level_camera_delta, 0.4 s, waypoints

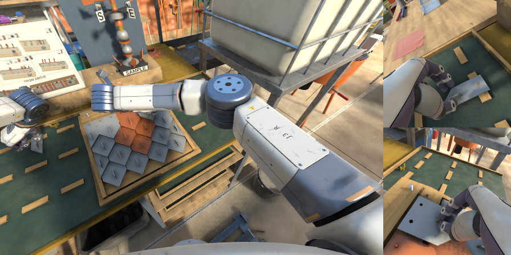R -179 430 471, -15 91 38, 85 -8 52, 0, tips 15 39 124, 24 52 126, 6 52 125, -10 42 56, -22 42 51. L -630 498 353, -16 98 15, 84 6 53, 20, tips 15 -29 124, 24 -65 125, 6 -64 125, -10 -40 66, -21 -39 60. Base. Camera 560, 0 76 65, 100 0 0

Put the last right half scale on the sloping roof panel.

R501500501500500500500t502516494i498492497m499493496r500500500l501499501 L501500500500500500499t499500500i500500501r500500499l500500500 B500500500
